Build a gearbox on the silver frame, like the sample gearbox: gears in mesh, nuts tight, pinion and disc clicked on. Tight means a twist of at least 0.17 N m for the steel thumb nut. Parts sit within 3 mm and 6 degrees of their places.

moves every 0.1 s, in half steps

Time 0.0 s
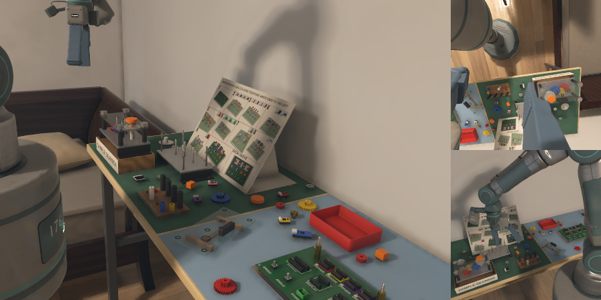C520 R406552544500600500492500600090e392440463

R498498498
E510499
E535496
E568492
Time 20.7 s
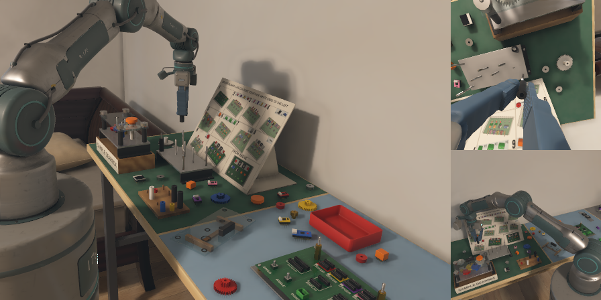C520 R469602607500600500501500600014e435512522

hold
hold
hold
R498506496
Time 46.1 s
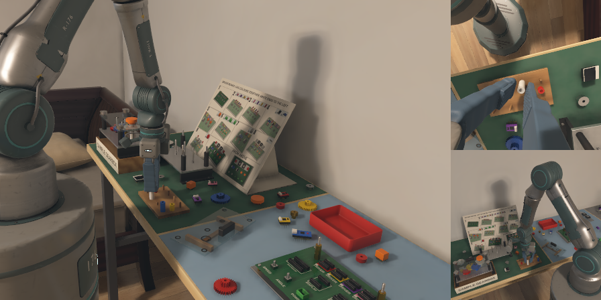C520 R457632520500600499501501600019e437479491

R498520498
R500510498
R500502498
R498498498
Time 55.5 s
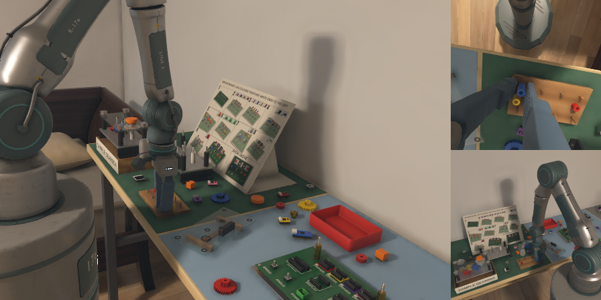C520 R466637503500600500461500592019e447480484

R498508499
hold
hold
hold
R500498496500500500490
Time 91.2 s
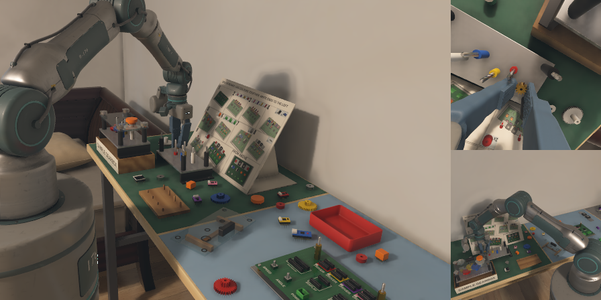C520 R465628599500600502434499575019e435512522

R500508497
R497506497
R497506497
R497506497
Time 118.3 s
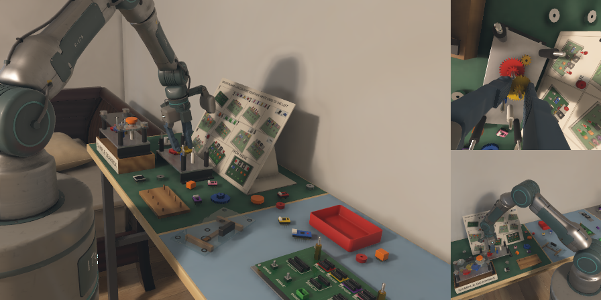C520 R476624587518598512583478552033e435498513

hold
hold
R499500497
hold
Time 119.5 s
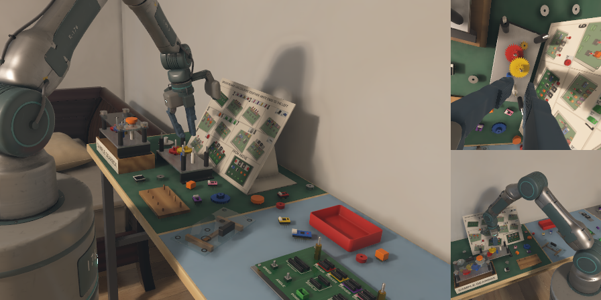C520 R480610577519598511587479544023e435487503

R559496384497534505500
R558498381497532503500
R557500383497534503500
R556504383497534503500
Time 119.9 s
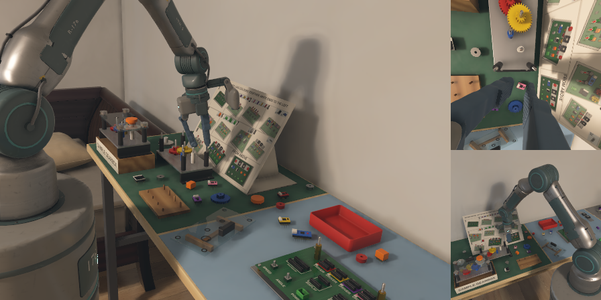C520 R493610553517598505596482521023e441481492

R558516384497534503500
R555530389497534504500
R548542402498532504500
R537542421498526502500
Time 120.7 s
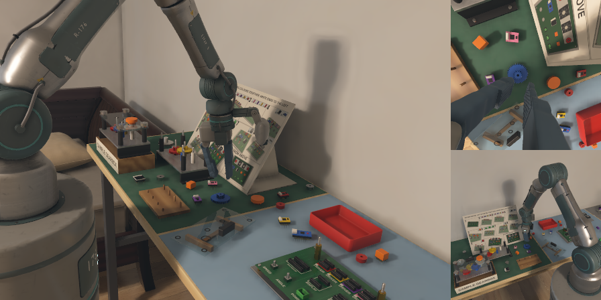C520 R508621523514599499598486488023e454483484

hold
hold
R500514500498502498506
R500532504498506498500
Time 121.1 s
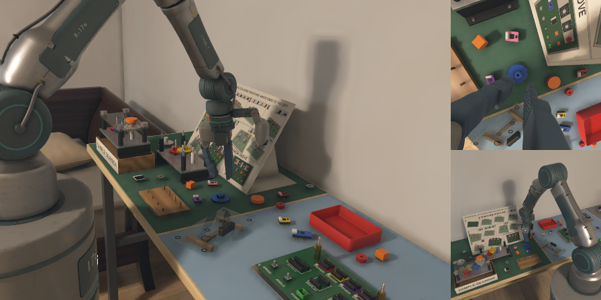C520 R508621523514599499598486488023e454484484

R499548508498510500500
R499554508500510500500
R498548502
R500536498
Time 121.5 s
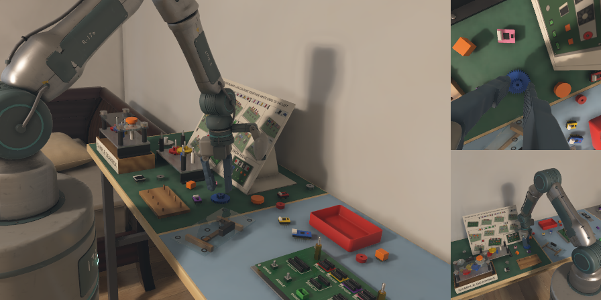C520 R508634525514599496597486482029e458491490

R500526498
R498520498
R498510498
hold
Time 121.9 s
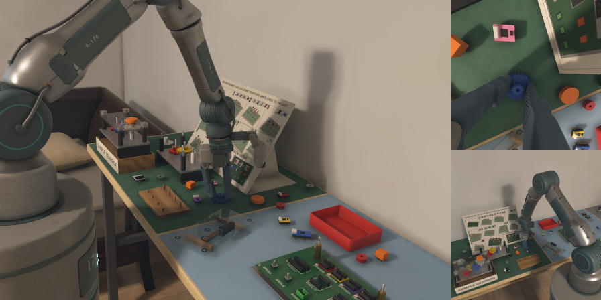C520 R508638525514599497597486482029e460494492

hold
R497500496500500500486
R494500499
hold
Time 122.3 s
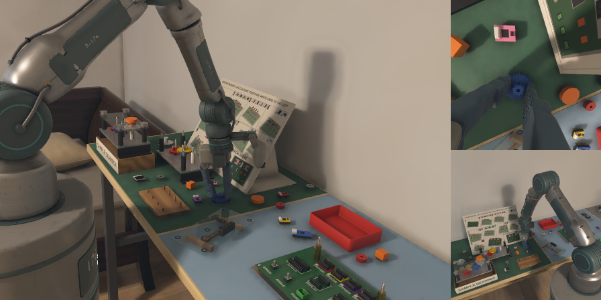C520 R508638525514599497597486482029e460494492

hold
hold
R497496496
R497484496
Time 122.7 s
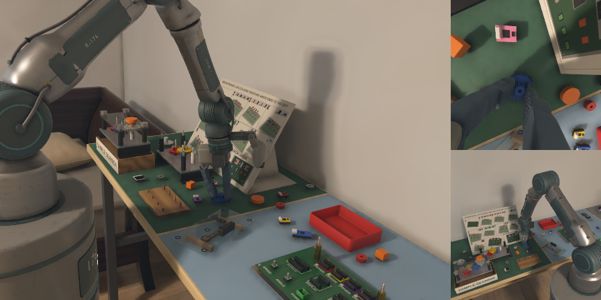C520 R507638525514599497597486482022e460494492

R499464496
R498432498500500498493
R494408503500500500504
R480402526500492500500
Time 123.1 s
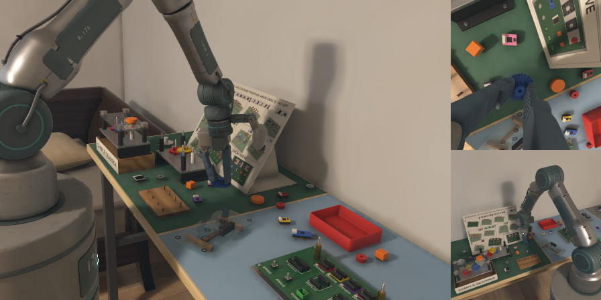C520 R507623525514599497597485483022e455486487

R465410553500482500500
R450428579500474498500
R442444591500472498500
R436464598500470498500
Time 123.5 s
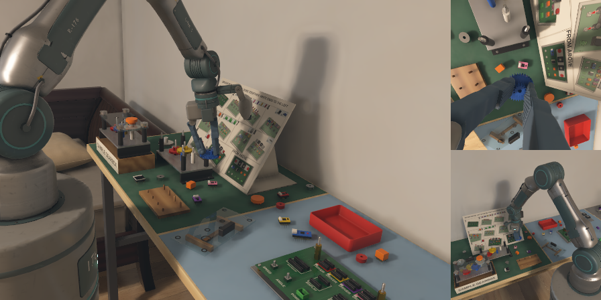C520 R498611540516599499599484498022e444480488

R435478601502468500500
R434496601502468500500
R435510602502470498500
R438518595502472498500
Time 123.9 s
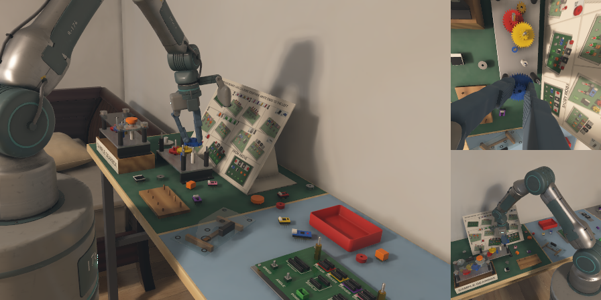C520 R485609562517599502596483521022e437484498

R445518584502474498500
R458512561502480501500
R475506538502488501500
R488502515
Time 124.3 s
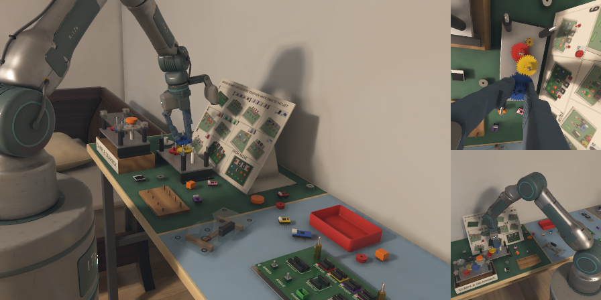C520 R476613577517598505592482535022e433489505

hold
hold
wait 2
R498500499502500501500
R498504499
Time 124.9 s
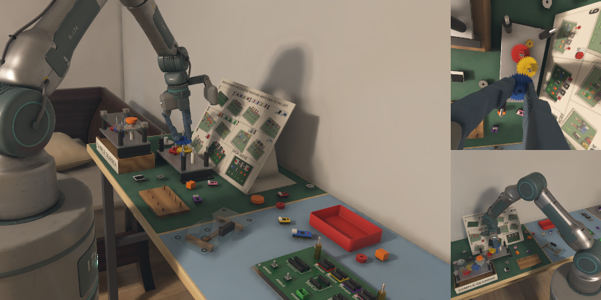C520 R475613577516598506592482535022e433489506

R499506497502500501500
R499506497
R497506497
R497506497
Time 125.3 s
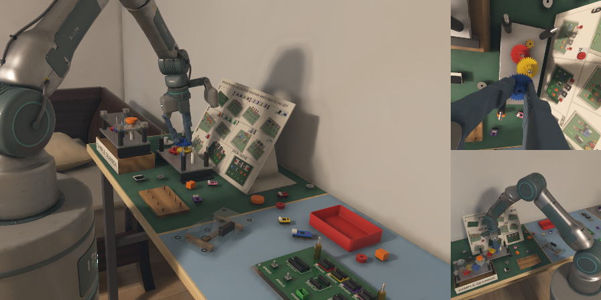C520 R476615577516598507592483535022e434490506

R496508499
R498508499
R498508499
R499506497
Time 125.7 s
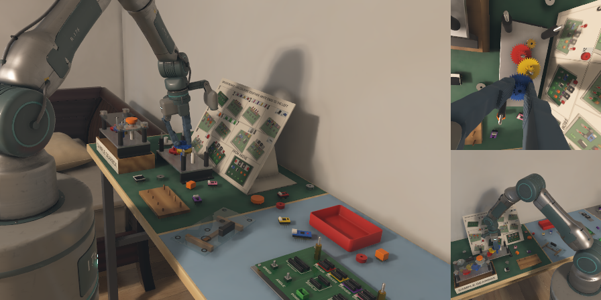C520 R475617577516598507592483535022e434491507

R499508497
R499508497
R499508497
R498506499
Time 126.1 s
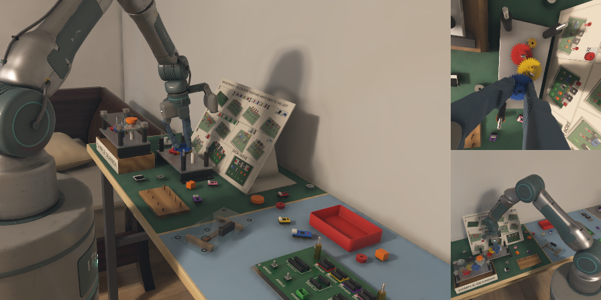C520 R475619577516598507592483535022e435492508

R498508499
R498508499
R499508497
R499504497
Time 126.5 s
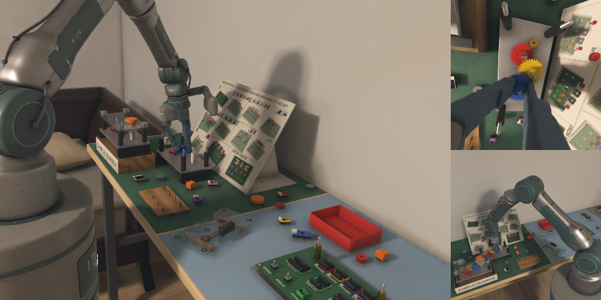C520 R475622577516598507592483535022e435493509

hold
R498498499
hold
hold
R499496497500500500515
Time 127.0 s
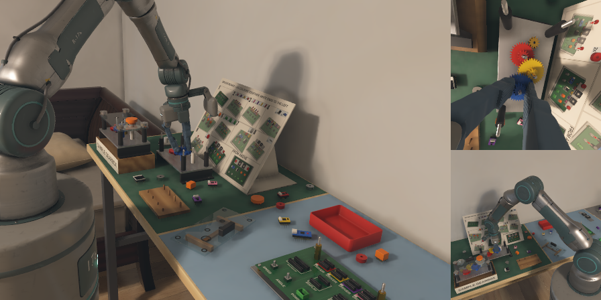C520 R475622577516598507592483535022e435494509

R499496497500500500505
hold
hold
hold
hold
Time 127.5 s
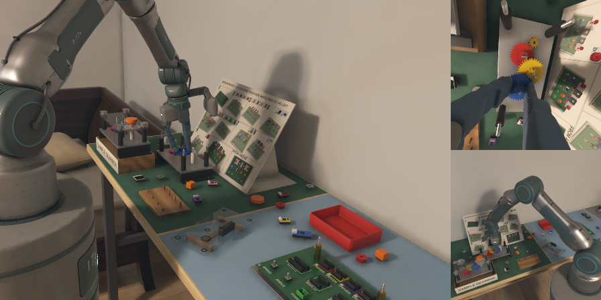C520 R475622577516599506592483535027e435494509

hold
R498496499
R500486500
R499472497
R507448498499500502500
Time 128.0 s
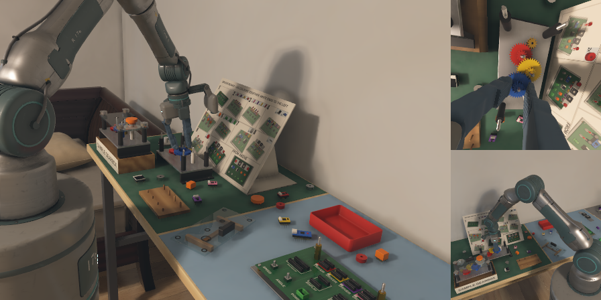C520 R476619577516599506592483535027e435492508

R522422498497498507500
R540406501494496515500
R553406501492496520500
R551422503493496519500
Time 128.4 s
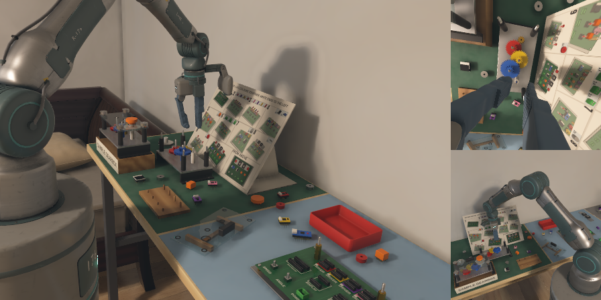C520 R483603577507600503593493537027e439490503

R536444502495496513500
R518468499497498507500
hold
hold
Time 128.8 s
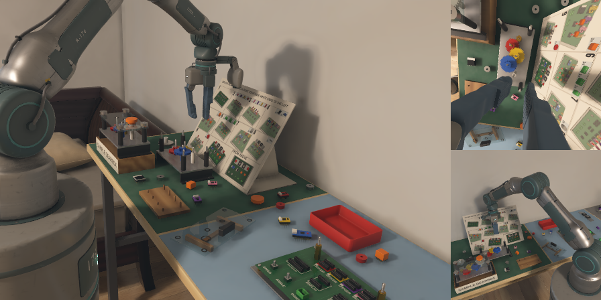C520 R489595578500600501592500539027e442491503

hold
B499503500
B495510500
B490522500
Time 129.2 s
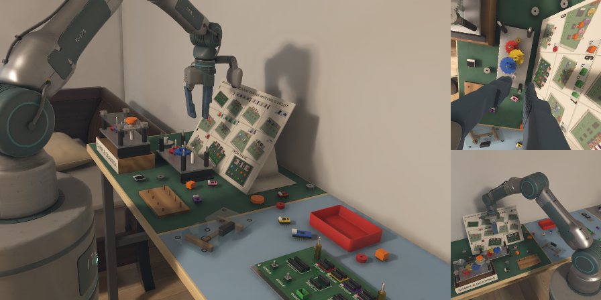C520 R487595580500600501592500539027e441491505

B484533500
B480543500
B476551500
B473556500
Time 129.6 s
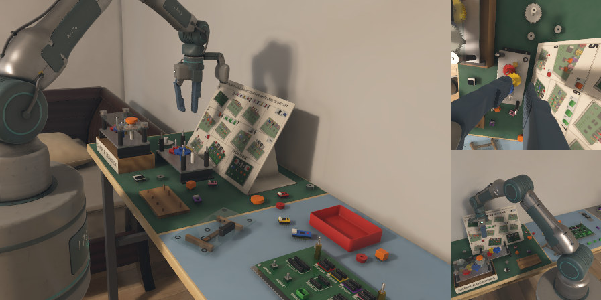C520 R477595598500600501592500539027e432492521

B472559501
B472560501
B473558500
B475553500
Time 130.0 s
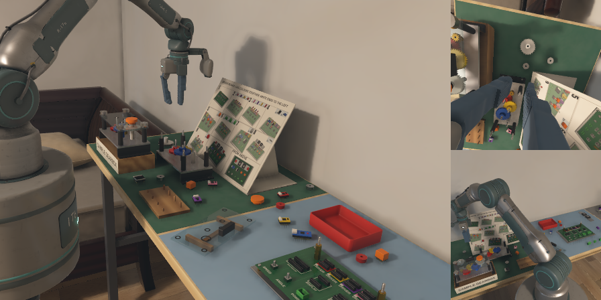C520 R464595619500600501592500539027e418491545

B478547501
R500494496500500500500 B482538501
B487527500
B493515500
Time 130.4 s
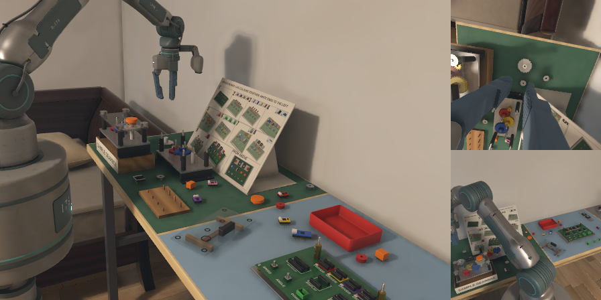C520 R454595636500600500592500539027e409491560

hold
hold
hold
hold
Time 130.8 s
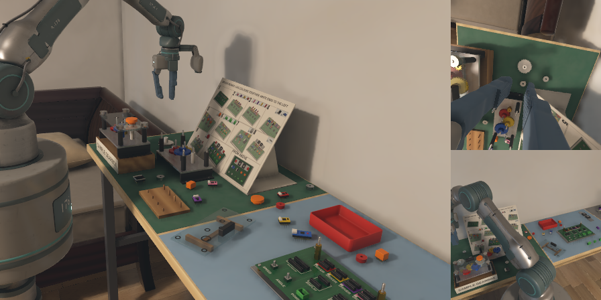C520 R454595636500600500592500539027e408491561

R497510501
R499526497
R500556496
R499578497
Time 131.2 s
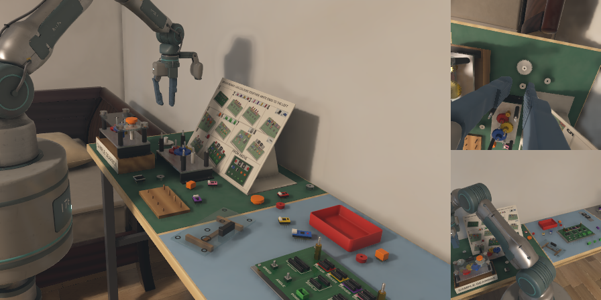C520 R454604636500600500592500539027e409494563

R500590500
R500586500
R499564497
R499538497
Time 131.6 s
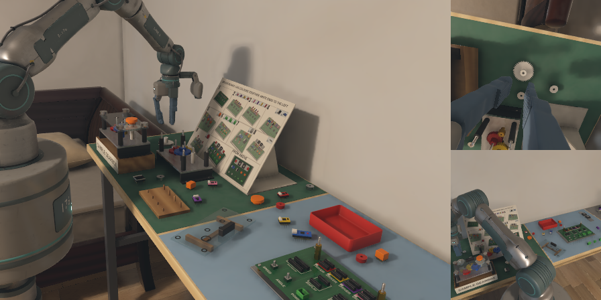C520 R455620636500600500592500539027e412502568

R499514497
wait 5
R496498498
hold
hold
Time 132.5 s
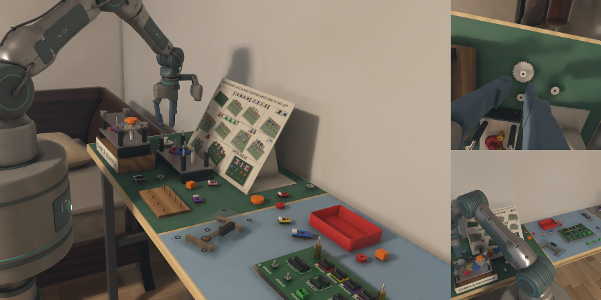C520 R455621636500600500592500539027e413503569

R498496499
hold
R498498499500500500494
R495508502
R492520508
R490534513498500499500
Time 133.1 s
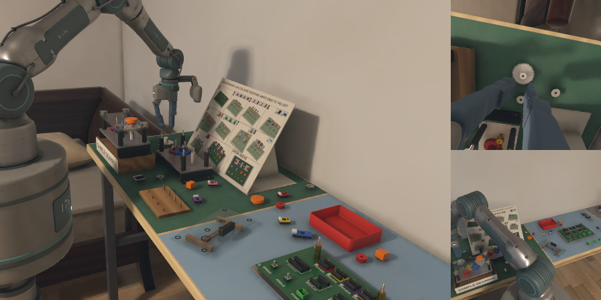C520 R454624637500600500592500539021e413505570

R489542515
R492540508
R497532501
R499526497
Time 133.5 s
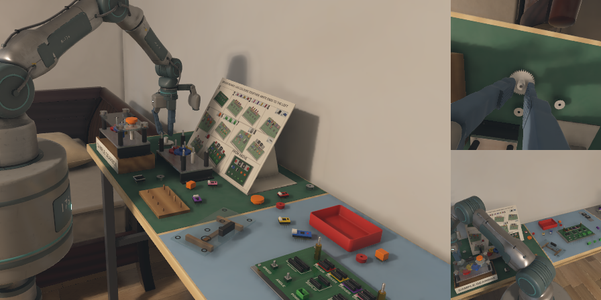C520 R453632640500600499592500539021e413511574

R499526497
R499522497
R499514497
R499506497
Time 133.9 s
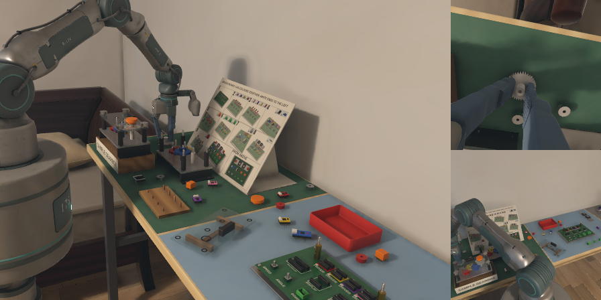C520 R453637640500600499592500539021e414514575

hold
hold
hold
R496496498500500500489
R494496498
